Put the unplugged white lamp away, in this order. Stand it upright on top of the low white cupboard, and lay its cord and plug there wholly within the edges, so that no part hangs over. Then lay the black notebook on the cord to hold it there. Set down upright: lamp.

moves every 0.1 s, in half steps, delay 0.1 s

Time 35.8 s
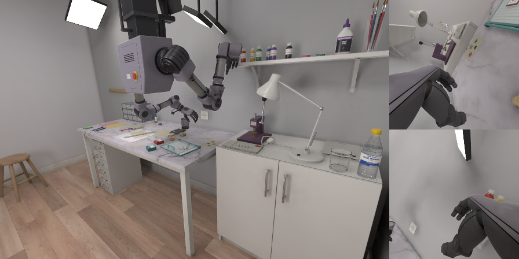C516 R555495584488583555527450582062t515508624i524585625m505585625r486585622l464586609e522540525 L489598653539587531422513561057t515490624i524417626m505417626r486417622l464417610e397561598

hold
Lt500501500i500497499m500499499
Lt499512501i502484497m500491499r500497500
Lt499531496i503466490m500474495r498483497l498491497
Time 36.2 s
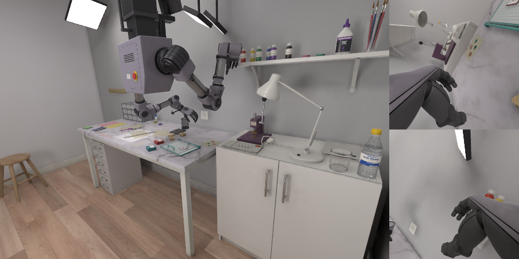C516 R555495584488583555527450582062t515508624i524585625m505585625r486585622l464586609e522540526 L489598653539587531422513561064t515493625i524413625m505415625r486416622l464417610e397561598

Lt500541487i504459483m500463489r497468492l496480492
Lt501535483m500461482r496460484l492465479
Lt501521485i502482487l494471480
Lt501508492m500486490l496481482
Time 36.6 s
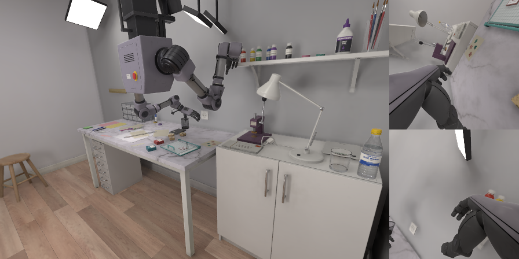C516 R555495584488583555527450582062t515508624i524585625m505585625r486585622l464586609e522540526 L489598653539587531422513561096t515536609i529372608m505371609r482376608l457383592e397561598

Lm500495496r499491493l498492490
Li500499499l499496495
L492504508498500504500t500498501i500503503m500505504r500503503l501505505
L481512521496502510500t500494504i499507507m500508508r501509509l502509509
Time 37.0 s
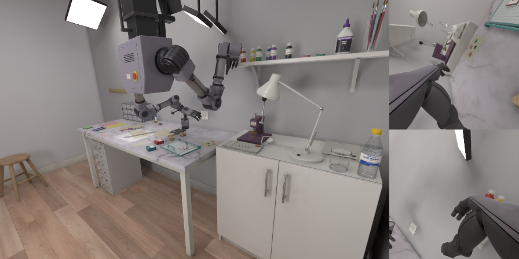C516 R555495584488583555527450582062t515508624i524585625m505585625r486585622l464586609e522540526 L488598654538588530422512561096t515537607i529368605m505368606r481368603l456378586e397561599

L461522539491504516500t499492507i499510509m500511509r501512510l502510511
L442530554485506525500t500489509i499511509m500511509r501511509l502507507
L430532561481506527500t500489507i499511508m500508506r501506504l501503503
L422530561477502527500t500496503i499505504m500505504r501505504l501502502
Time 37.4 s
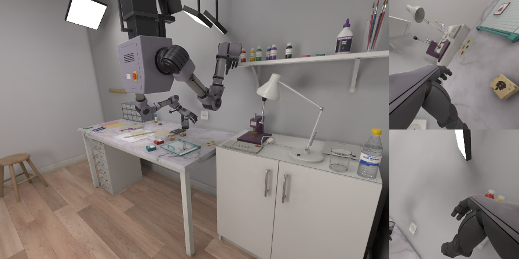C516 R555495584488583555527450582062t515508624i524585625m505585625r486585622l464586609e522540526 L477605664524595520423506563096t515526616i527381616m505381617r483382615l458388596e398555609

L416524557475500527500i499504503m500504503
L414518553475498525500t500501500i500502502
L424512543477496521500t500499500
L437508532483496517500t500498500
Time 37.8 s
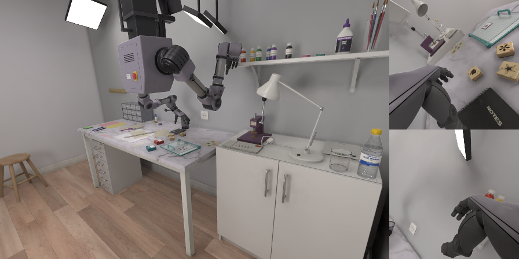C516 R555495585488583555527449582062t515508624i524585625m505585625r486585622l464586609e522540526 L458609674507600502421504562096t515524617i527385619m505384620r483384617l458390597e402547621

L461506518490498510500t500499501i500502501m500501500
L484502507t500495502i500504501m500502500
L498500502498500502500t500498500i500501500m500500499
Li500499499m500499500
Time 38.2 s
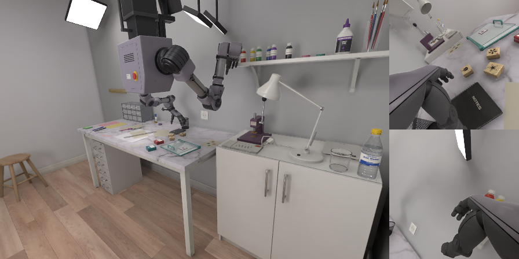C516 R555495584488583555527450582062t515508624i524585625m505585625r486585622l464586609e522540526 L452610676502600497421504561096t516520619i527388620m505386620r483385617l458390597e404544624

hold
hold
L498502498
Lt500499501m500502501r500503501l501503502
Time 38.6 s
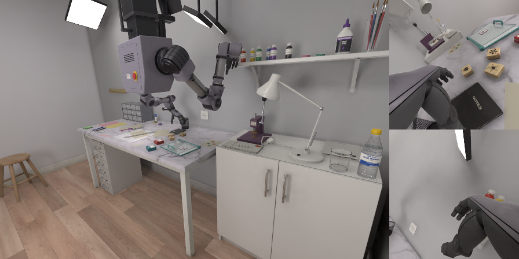C516 R555495584488583555527450582062t515508624i524585625m505585625r486585622l464586609e522540526 L453610676502600497421504561096t515521618i527386619m505384620r483385617l458390597e404544624

L500506500i500499500m500501500r500503502
L502514502t500495502i500501501m500502501
L502524502t500499501i500500501
L502534502502498500500i500502501m500499500
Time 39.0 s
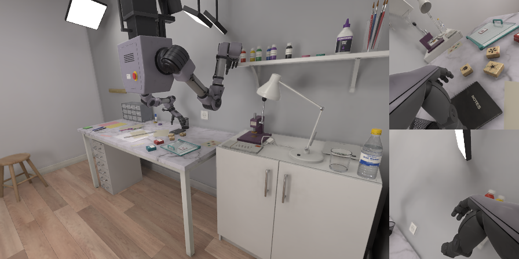C516 R555495584488583555527450582062t515508624i524585625m505585625r486585622l464586609e522540526 L453613676502600496421504561096t516518620i527386620m505386621r483387619l459393599e406544624

L502540504t500496501i500503501m500501500
L500542504t500499500m500501501
L502536504i500501501m500502501
L502530500
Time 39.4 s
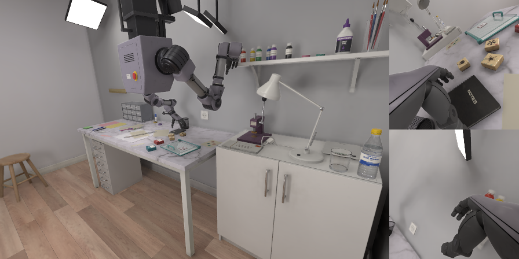C516 R555495584488583555527450582062t515508624i524585625m505585625r486585622l464586609e522540526 L453621677503600497420504560096t516517620i527388621m505387622r483387619l459393599e414541626

L500520498
L500510500
hold
L500502500
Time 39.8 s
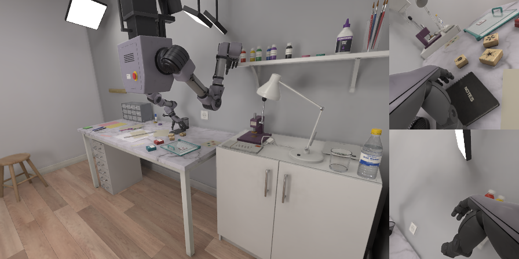C516 R555495584488583555527450582062t515508624i524585625m505585625r486585622l464586609e522540526 L453624677502600497420503560096t515517620i527388621m505388622r483387619l459393599e417540627

hold
L500500500
hold
L500504502
L500510500
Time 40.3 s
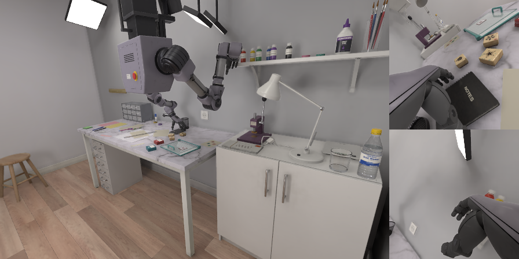C516 R555495584488583555527450582062t515508624i524585625m505585625r486585622l464586609e522540526 L453624677502600497420503560096t515517620i527388621m505388622r483387619l459393599e419539628

L502508500e535468519
L500506498e533464519
Le520478511
hold
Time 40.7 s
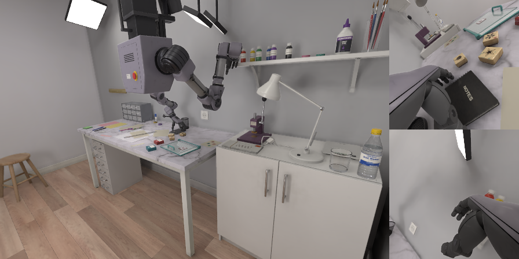C516 R555495585488583555527450582062t515508624i524585625m505585625r486585622l464586609e522540526 L453626677502600497420503560096t515517620i527388621m505388622r483387619l459393599e424533631

hold
hold
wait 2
R500504500 L500502500
R500506500e500506500 L500506500e502506500
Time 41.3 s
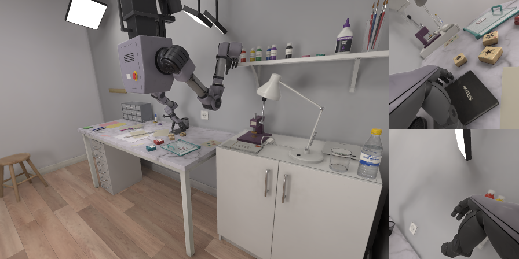C516 R555495584488583555527450582062t515508624i524585625m505585625r486585622l464586609e522540525 L453626677502600497420503560096t515517620i527388621m505388622r483387619l459393599e424533631

R500508500e502508502 L500508500e502506502
R500506500e502508502 L502506502e502508502
R500498500e500498500 L500500498t499500500e500500500
Lt497500500
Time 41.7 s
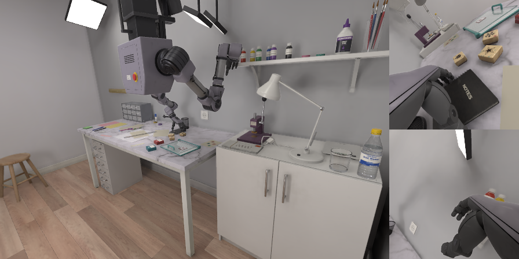C516 R555496584488583555527450582062t515508624i524585625m505585625r486585622l464586609e522541526 L453627677502600498420503560096t518518620i527388621m505388622r483387619l459393599e425533631

hold
L498500498t498500500
hold
Lt499499501i500503501m500502501r500504502l500502501e494506496
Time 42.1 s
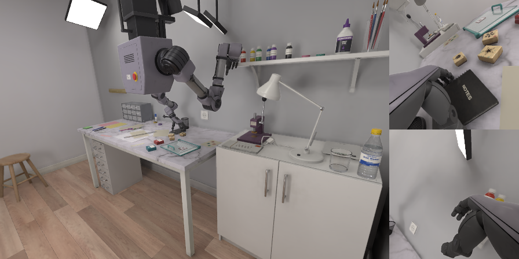C516 R555496584488583555527450582062t515508624i524585625m505585625r486585622l464586609e522541526 L453627677502600498420503560096t515518620i527388621m505388622r483387619l459393599e425533631

L500498502t500496503i499506503m500505503r501506503l501504503e477526487
L500496500t500495503r501506503l501504503e467536481
Lt500494502m500505502r501506501l501504503e477524487
Lt500493503i500499500m500505501r501506500l501505503
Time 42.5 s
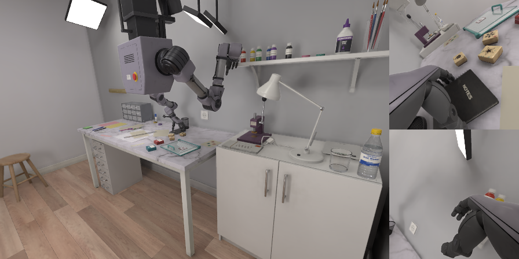C516 R555496584488583555527450582062t515508624i524585625m505585625r486585622l464586609e522541526 L453626677502600498420503560096t515516622i526393623m505392625r484393622l460396602e420538628

L500500498m500505500
Li500499499m500504500r500499500l501503502
Lt500499500m500506500r500499500l501504502
Lt500495502i500504502m500502501r500502501l501502501
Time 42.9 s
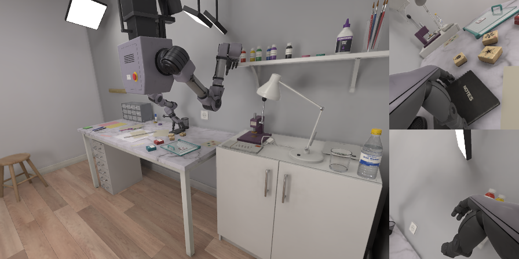C516 R555496585488583555527450582062t515508624i524585625m505585625r486585622l464586609e522541526 L453626677502600498420503560096t515513623i526392623m505396625r484396621l461401605e419539628

Lt500487503i499507503m500504501
Lt501479505i499511504m500504501r500503501
Lt501479505m500506501
Lt501477504i499512503m500509500l500501501
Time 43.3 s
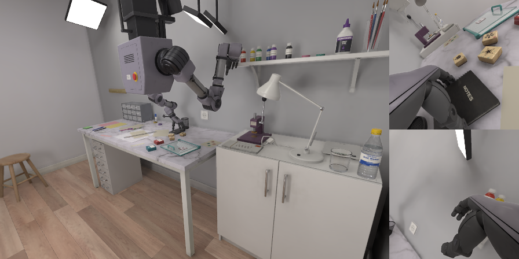C516 R555496585488583555527450582062t515508624i524585625m505585625r486585622l464586609e522541526 L453626677502600498420503560096t515511623i526396625m505397625r484397622l461403606e419539628

Ll501503501
hold
Lt501478504
L502496498
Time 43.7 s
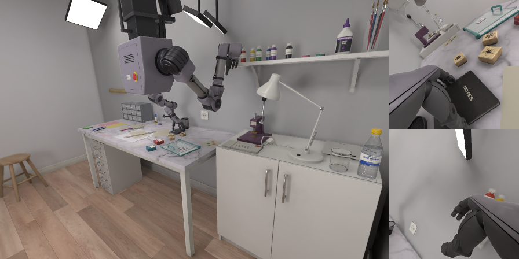C516 R555496585488583555527450582062t515508624i524585625m505585625r486585622l464586609e522541526 L453626677502600498420503560096t515511623i526396625m505398625r484397622l463409608e419539628

L502488498
L500478498
L500468500
L498462496498498500500
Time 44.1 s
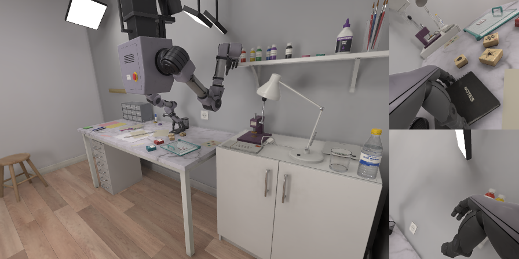C516 R555496584488583555527450582062t515508624i524585625m505585625r486585622l464586609e522541526 L453623677502600497420503560096t515510624i526397625m505398625r484398622l463409608e413543625

L495458486496494500500
L491460468492488502500
L484468453490482504500
L481476433488476506500
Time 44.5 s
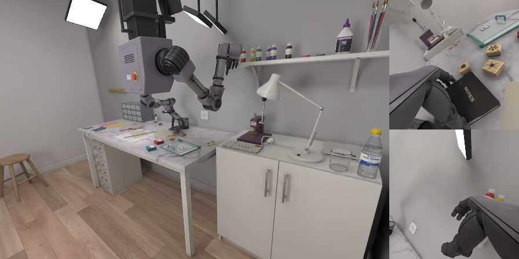C516 R555496584487583555527450582062t515508624i524585625m505585625r486585622l464586609e522541526 L451614672501600494416504555096t515510624i526397625m505398625r484398622l463409608e397548620

L477482417490472506500
L474488407494470508500
L472488403498468508500
L474488403504468504500
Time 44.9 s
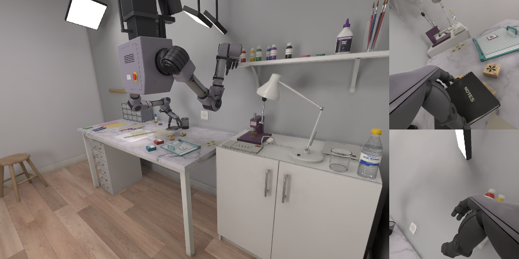C516 R555496584487583555527450582062t515508624i524585625m505585625r486585622l464586609e522541525 L446611653496599489406500535096t515510624i526397625m505398625r484398622l463409608e372549608

L474484401508470502500
L474478401510472498500
L474470407510474494500
L479468419508478492500
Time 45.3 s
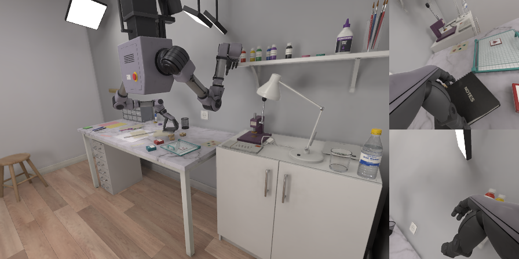C516 R555496584487583555527450582062t515508624i524585625m505585625r486585622l464586609e522541525 L440607633497600495401498514096t515510624i526397625m505398625r484398622l463409608e349538598

L483468429506484490500
L488476450504490492500
L493484470502494496500
L498492488
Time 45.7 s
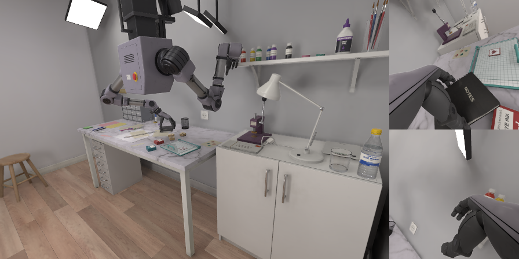C516 R555496584487583555527450582062t515508624i524585625m505585625r486585622l464586609e522541525 L437601619504600499400504503096t515510624i526397625m505398625r484398622l463409608e339529593

L500498496
hold
hold
B500499499
Lt501480504i500509503m500509501r500503500 B502494490
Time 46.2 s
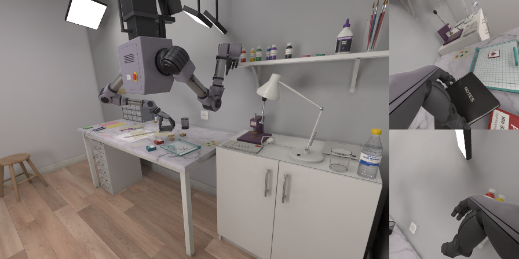C516 R555496584488583555527450582062t515508624i524585625m505585625r486585622l464586609e522541525 L437600618504600499400504502096t515510624i526397625m505398625r484398622l463409608e339529593

B504485474
B507475457
B509467443
B510461435
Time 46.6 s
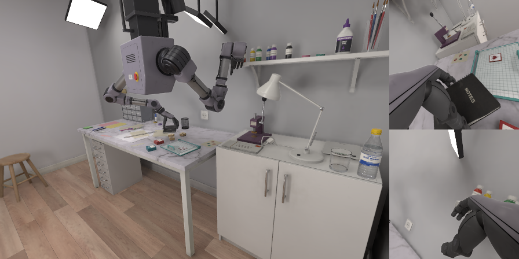C516 R567496569493583556534450579062t515508624i524585625m505585625r486585622l464586609e531541509 L453600613504600499401504511096t515511624i526398626m505399625r484399622l463408608e357529598

B510460433
B509461434
Lt502479504i500507502r499503501 B508466442
B507472452
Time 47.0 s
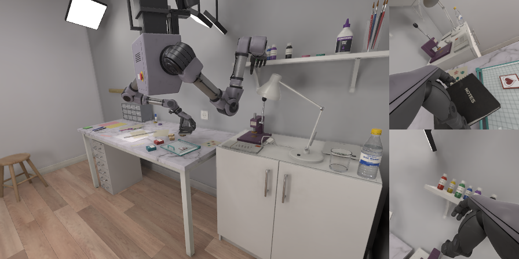C516 R589496530504583556549449571062t515508624i524585625m505585625r486585622l464586609e541541480 L486600597503600498405504531096t515511624i526398626m505399625r484399622l463408608e388529600

B505482468
B503492484
Lt500480504i500508502r499502500 B501497492
B501495488
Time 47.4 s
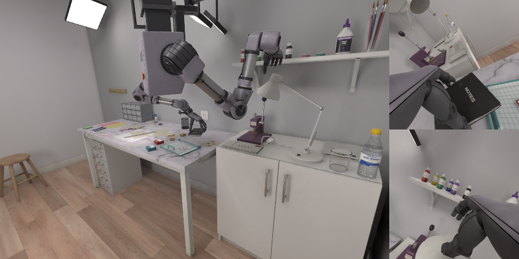C516 R596496513509583556555449566062t515508624i524585625m505585625r486585622l464586609e543541470 L499600588503600498408504539096t516510624i526397625m505398625r484399622l462408608e398529600

B503489476
B505482464
B506477452
B507473443
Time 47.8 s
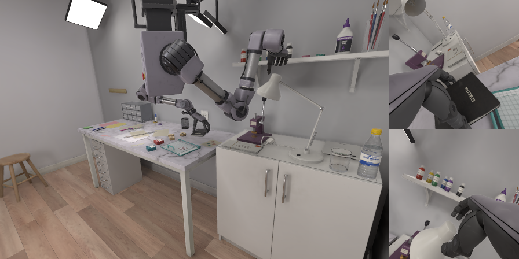C516 R600496497513583555560449562062t515508624i524585625m505585625r486585622l464586609e544541456 L509600580503600498411504546096t516510624i526397625m505398625r484398622l462408608e413529600

Lt499481504i500508502r499503501 B508469436
B508466431
Li500508502r499503501 B508464426
Li501508502r499502500 B508463422
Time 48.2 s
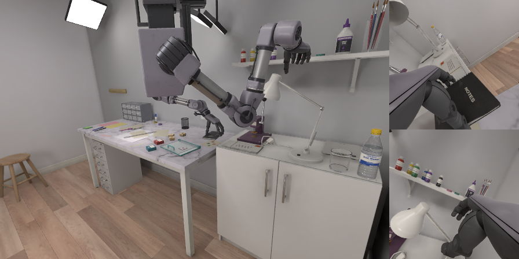C516 R605496457524583551571449548062t515508624i524585625m505585625r486585622l464586609e542541426 L533600556502600497422504563096t515510623i526397625m505398625r484398622l462408608e444529594

Li501508502r499502500 B508462421
Lt501480504i501508502r499502500 B508462421
Li501507502r499503501 B508464425
Li501508502r499503501 B508466428
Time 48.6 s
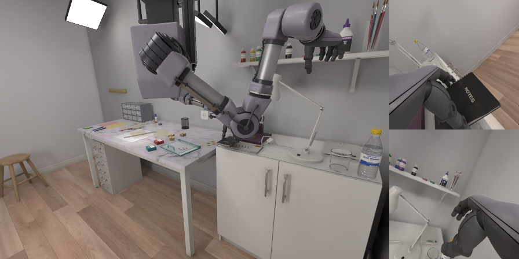C516 R601496408535583544581449530062t515508624i524585625m505585625r486585622l464586609e532541393 L554600521502600497439504579096t515510624i526397625m505398625r484398622l462407608e476529580

Li501508502m500510501r499503501 B507469434
Li501509503r499503501 B507472441
Li501508503r499503500 B506476449
Li501509503r499502500 B505481460
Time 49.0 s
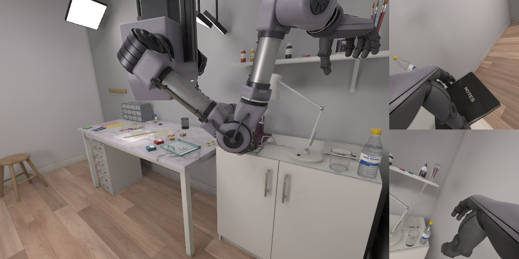C516 R589496370543583537585449514062t515508624i524585625m505585625r486585622l464586609e520541370 L564600490501600496456504589096t515510624i526397625m505398625r484398622l462407608e498529564

Li501508502r499502500 B504486470
Li501508502r499503501 B503491481
Li501507502r499503501
Li501507502m500508501r499503500
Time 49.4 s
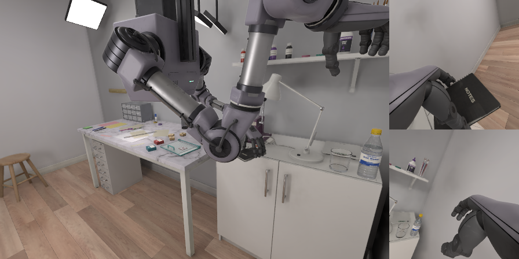C516 R582496355546583533586449507062t515508624i524585625m505585625r486585622l464586609e514541363 L567600477501600496463504593096t515510624i526398625m505399626r484398622l462407608e505529557

Li501506502r499502500
Li501506502r499502500
Li501507502r499503501
Li501507502r499503501
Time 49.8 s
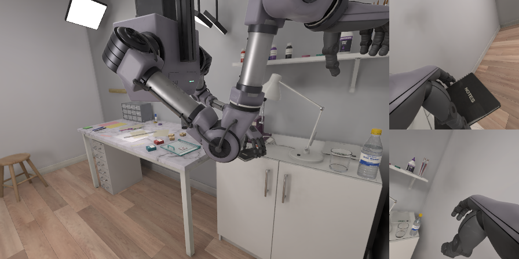C516 R582496356546583533586450508062t515508624i524585625m505585625r486585622l464586609e515541363 L567600478501600496463504593096t515510624i526397625m505398626r484398622l462407608e505529558

Li501507502r499503501
Li501507502r499502500
Li501507502r499502500
Li501507502r499502500
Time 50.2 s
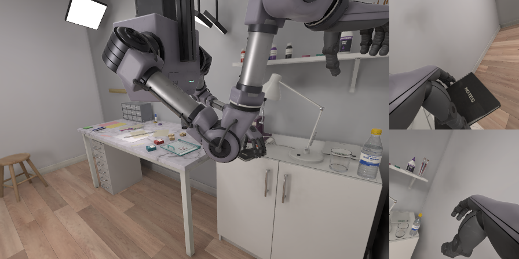C516 R582496356546583533586450508062t515508624i524585625m505585625r486585622l464586609e515541363 L567600478501600496463504593096t515510624i526397625m505398626r484398622l462407608e505529558

Li501507502r499503501
L508500506i501507502r499503501
L518500511i501507502r499503501
L535500523500498500500i501507502r499502500
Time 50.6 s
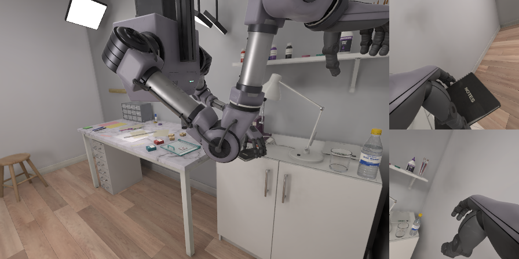C516 R582496356546583533586450508062t515508624i524585625m505585625r486585622l464586609e515541363 L569601479501600496463504593096t515510624i526397625m505398626r484398622l462407608e507527559

L547502530i501507502r499502500
L560502540500496500500i501507502r499502500
L568502543500496500500i501507502r499503501
L572504547500496500500i501507502m499509500r499503501
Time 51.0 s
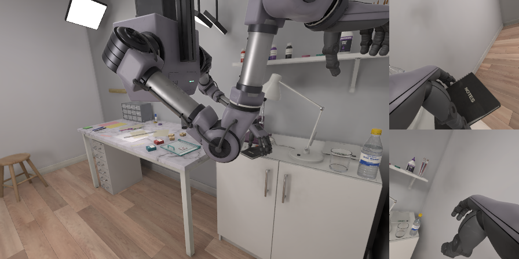C516 R582496356546583533586450508062t515508624i524585625m505585625r486585622l464586609e515541363 L581601487500600496460504592096t515510624i526397625m505398626r484398622l462407608e521516562

L572504545500496500500i501507502r499503501
L574504547502496500500i501507502r499502500
L572502547i501507502r499502500
L572502547500496500500i501507502r499502500
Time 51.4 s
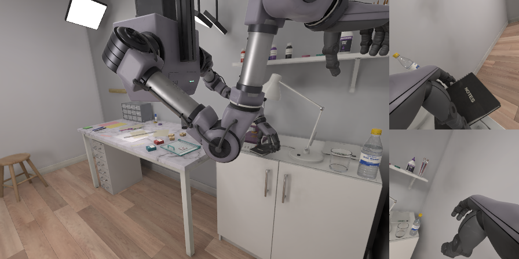C516 R582496356546583533586450508062t515508624i524585625m505585625r486585622l464586609e515541363 L596602497500600497458503591096t515510624i526397625m505398626r484398622l462407608e530514561

L570502545500496500500i501507502r499503500
L570504545500496500500i501507502r499503501
L572502545500496498500i501507502r499503501
L572502545502496498500i501507502r499503501
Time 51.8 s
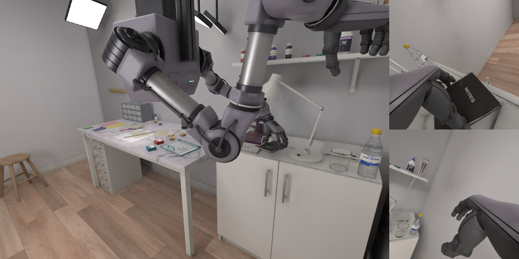C516 R582496356546583533586450508062t515508624i524585625m505585625r486585622l464586609e515541363 L611603507501600496455504589096t515510624i526397625m505398626r484398622l462407608e533521556

L572502547502496500500i501507502r498502500
L572504547i501507502r498502500
L570504543500496500500t501481504i501507502r498502500
L562502540i501507502r498503501
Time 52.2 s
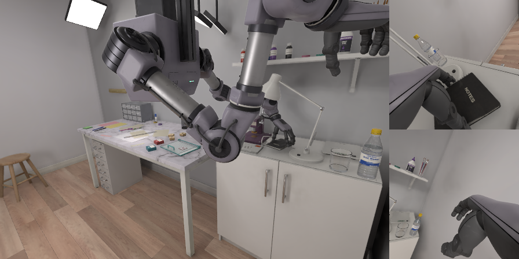C516 R582496356546583533586450508062t515508624i524585625m505585625r486585622l464586609e515541363 L627604517500600496453504588096t515510624i526397625m505398626r484398622l462407608e541531546

L551502534502496500500i501507502r498503501
L539502527i502506502m499509501r498503501
L525500515i502506502m499509501r498502500
L512498508i502506502r498502500
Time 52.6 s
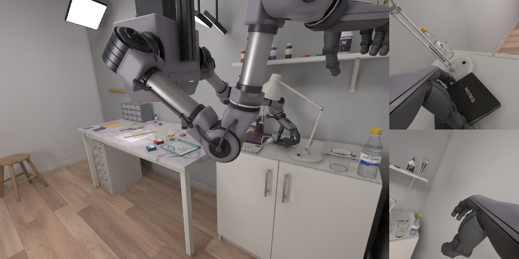C516 R582496356546583533586450508062t515508624i524585625m505585625r486585622l464586609e515541363 L635604522500600496452504588096t515510624i526397625m505398626r484398623l462407608e549534538

L504500504i502507502r498502500
Li502507502m499509500r498503501
Li502507502m499509500r498503501
Li502507502r498503501
L500502504i502507502m499509501r498502500
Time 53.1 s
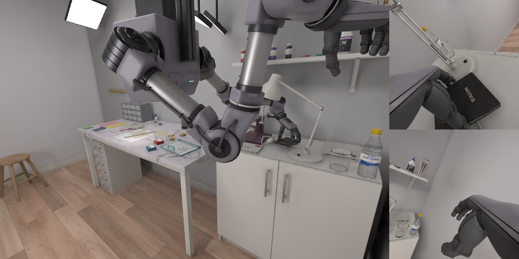C516 R582496356546583533586450508062t515508624i524585625m505585625r486585622l464586609e515541363 L636604523500600497452503588096t515510624i526397625m505398625r484398623l462407608e550534537

L500506508i502507502m499509501r498502500
L500510512i502507502m499509501r498502500
L501514514i502507502r498503501
L501518514i502507502r498503501
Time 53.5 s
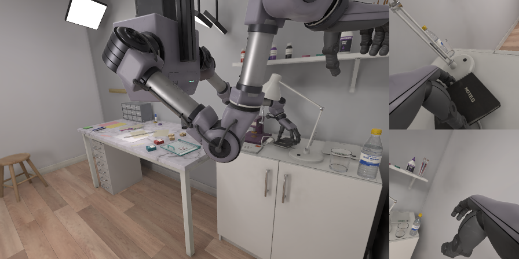C516 R582496356546583533586450508062t515508624i524585625m505585625r486585622l464586609e515541363 L636606525500600497452503588096t515510624i526397625m505398626r484398622l462407608e551534536

L501518514i502507502r498503501
L500514510i502507502r498502500
L500512504i502507502r498502500
L500510502i502507502r498502500
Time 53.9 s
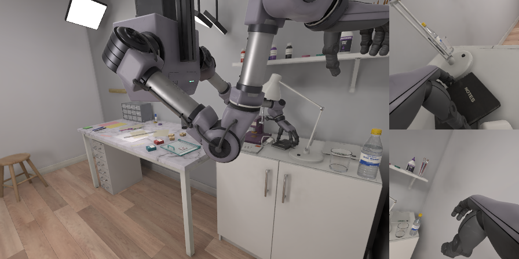C516 R582496356546583533586450508062t515508624i524585625m505585625r486585622l464586609e515541363 L636609527501600496452503587096t515510624i526397625m505398626r484398622l462407608e553535533

L500508500i502507502m499509500r498503501
L500506500i502507502m499510500r498503501
Li502507502m499509500r498503501
Li502507502m499509501r498502500
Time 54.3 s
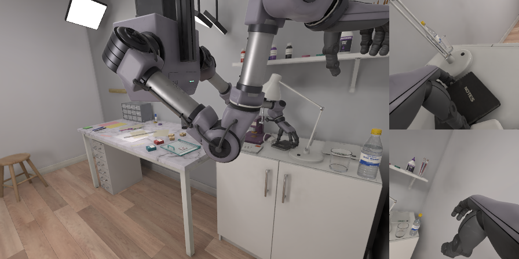C516 R582496356546583533586450508062t515508624i524585625m505585625r486585622l464586609e515541363 L636611527500600496452503587096t515511623i526396625m505398626r484398623l462407608e554535532

Li502507502m499509501r498502500
Li502507502m499509501r498502500
Lt500478504i499511503m500508500r500501500
L500504500
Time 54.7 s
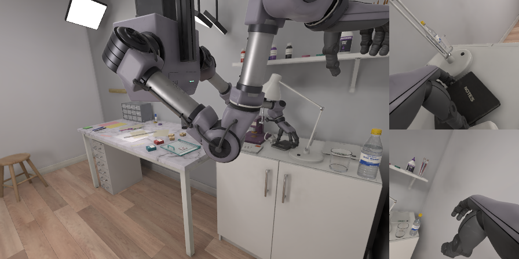C516 R582496356546583533586450508062t515508624i524585625m505585625r486585622l464586609e515541363 L636611527500600497452503587096t515511623i526396625m505398626r484398622l462407608e554535532

Lt500485503i500507502m500504500r500499500l499496498
Lt500497500i500498499m500497499r500495499l498493497
L498500502t500504498i501492497m500493498r499493498l498490495
Lt500505498i501492497m500493498
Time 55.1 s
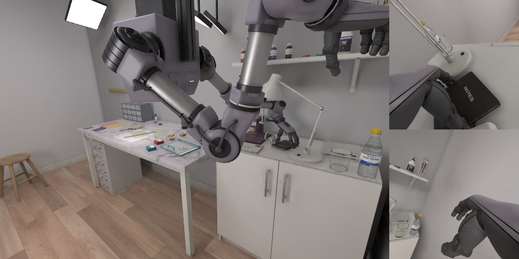C516 R582496356546583533586450508062t515508624i524585625m505585625r486585622l464586609e515541363 L636611527500600497452503588096t515511623i526395625m505396625r484394622l462404606e554535532

Lt501506497i501492496
Lt500505498i500499499
L502496500t500504498i500502500l499498498
L502492502t500504499i500500499
